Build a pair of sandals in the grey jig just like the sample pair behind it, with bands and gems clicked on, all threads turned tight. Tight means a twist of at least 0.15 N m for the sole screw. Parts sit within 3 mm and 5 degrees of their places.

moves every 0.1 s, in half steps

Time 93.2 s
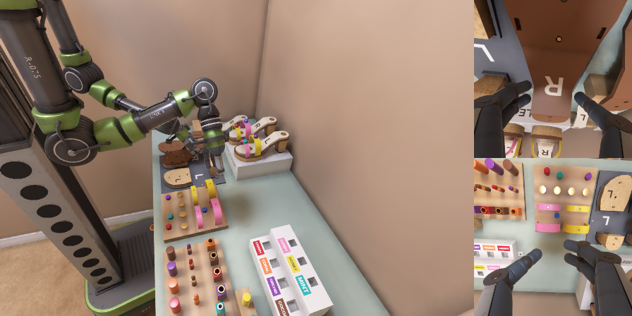C540 R488620383500600500458500591032t500475646i512524646m488524646e404582363 L459663466552584515471501596065t500542645i512460647m488459647e359582462

L487482495
L479468494
L476458496498496500500
L475456501491484496500
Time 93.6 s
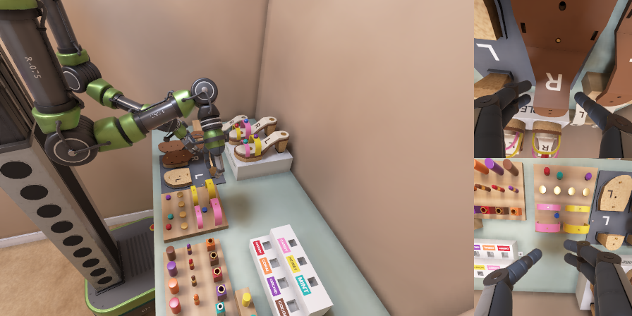C540 R488620383500600500458500591032t500475646i512524646m488524646e404582363 L456659465551584515470502596065t500542645i512460647m488459647e355582463

L478458508479466492500
L476466518467446490500t500505501i500495500m500496500
L477474524458430486500
L474482530450418484500
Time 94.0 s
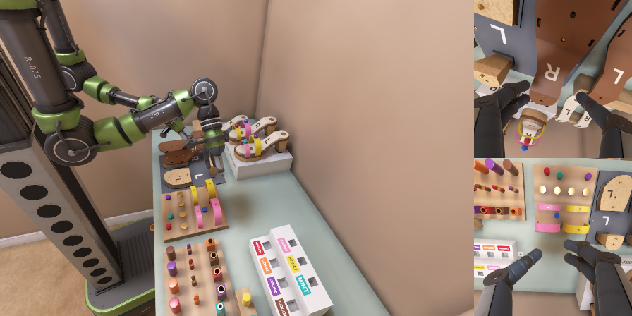C540 R488620383500600500458500591032t500475646i512524646m488524646e404582363 L453652467552584515449517584072t500545646i512456647m488456647e351582464

L476488532446412484500
L476492532444410483500
L478496532444410483500
L478500532444410483500
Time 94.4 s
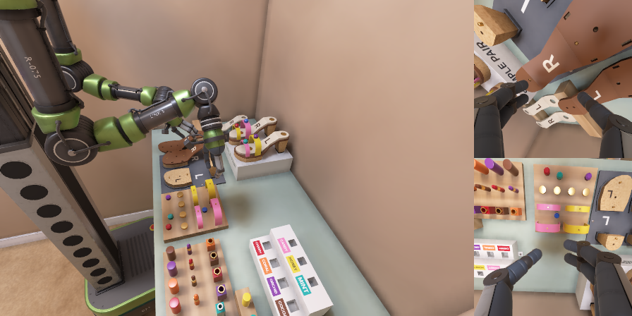C540 R488620383500600500458500591032t500475646i512524646m488524646e404582363 L449651472553583515420543542074t500546646i512455647m488455647e349582463

L477500534444410483500
L477502534444410481500
L478502532443410481500
L478502532443410481500
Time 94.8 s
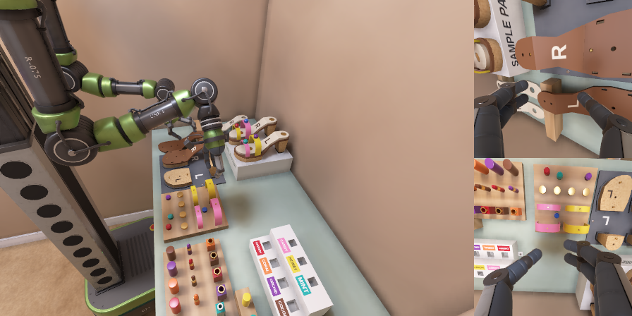C540 R488620383500600500458500591032t500475646i512524646m488524646e404582363 L446651478553583516418556484074t500546646i512455647m488455647e346581461

L478500532443410481500
L478502532443410481500
L478502532443412481500
L478506532443412481500
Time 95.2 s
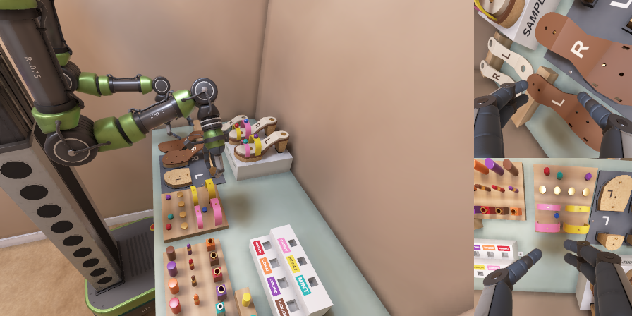C540 R488620383500600500458500591032t500475646i512524646m488524646e404582363 L442651483554583516446549431074t500546646i512455647m488455647e342581457

L477506534443412479500
L477512534443412479500
L480518533443412479500
L484528532446418482500
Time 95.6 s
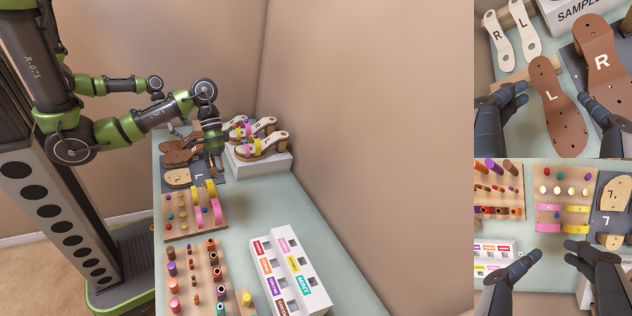C540 R488620383500600500458500591032t500475646i512524646m488524646e404582363 L439652489555582517492525403074t500546646i512455647m488455647e339580452

L487540528452428483500
L494546523464444487500
L499546516479464492500
L502536509491482496500
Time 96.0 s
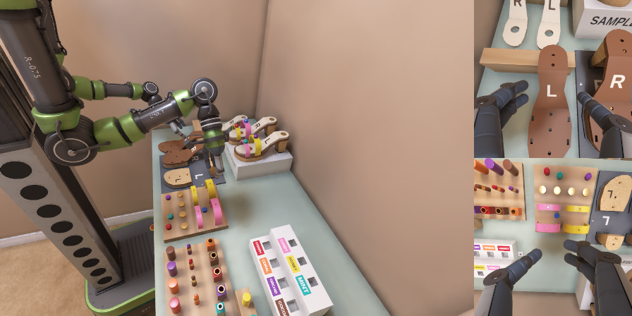C540 R488620383500600500458500591032t500475646i512524646m488524646e404582363 L438658493555582517527502404074t500546646i512455647m488455647e341580449

hold
hold
L500504500
hold
hold
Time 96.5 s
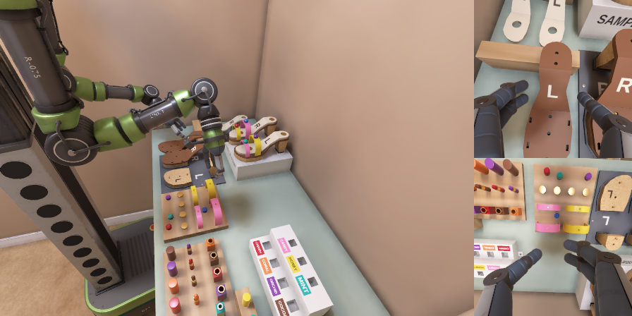C540 R488620383500600500458500591032t500475646i512524646m488524646e404582363 L438661493555581518530500405074t500546646i512455647m488455647e342580450

L508514501
L518526503498502500500
L527540507
L533548510
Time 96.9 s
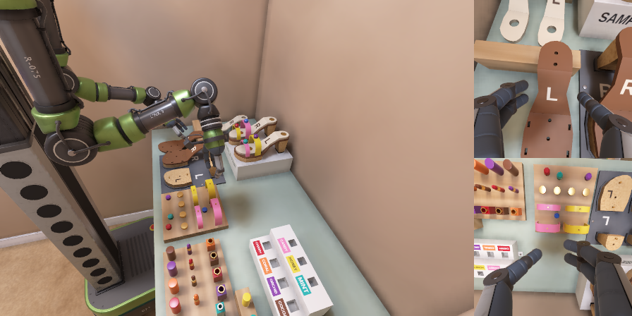C540 R488620383500600500458500591032t500475646i512524646m488524646e404582363 L440664494556581517529500404074t500546646i512455647m488455647e344581452

L529544509
L523534506
L511520504
hold
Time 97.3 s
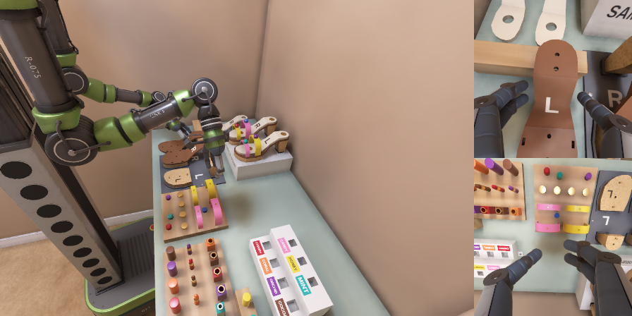C540 R488620383500600500458500591032t500475646i512524646m488524646e404582363 L444670495556582516529499404074t500546646i512455647m488455647e349582457

L500504500
L500502500t500497500i500504500m500504500
Lt500489500i500512500m500512500
Lt500489500i500512500m500512500
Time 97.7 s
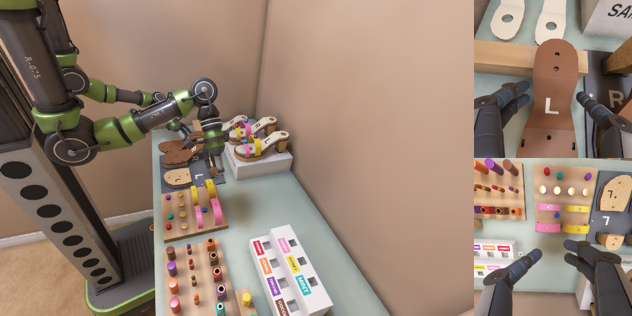C540 R488620383500600500458500591032t500475646i512524646m488524646e404582363 L444670495556581516529499404066t500543646i512459647m488459647e350582457

Lt500488500i500512500m500512500
Lt500497499i500502500m500502500
Lt500488497i500509498m500508498
Lt500478493i500517496m500515496
Lt500473492i500522495m500519495
